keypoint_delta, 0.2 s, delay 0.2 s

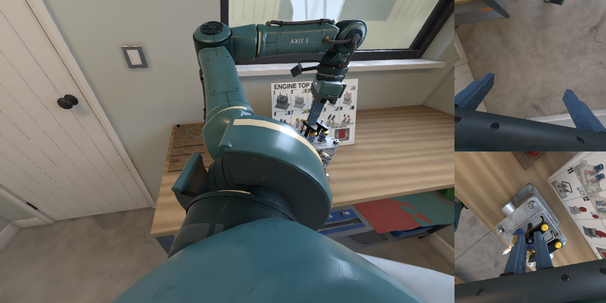R 270 231 435, 0 100 0, 27 0 96, 13. L -459 230 -36, 0 100 0, -22 0 -98, 110. Base. Head -77 40. Camera 454, 0 64 77, 100 0 0

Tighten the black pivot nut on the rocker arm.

R499501500484500521519500480 L500500500 B500500500 E501500
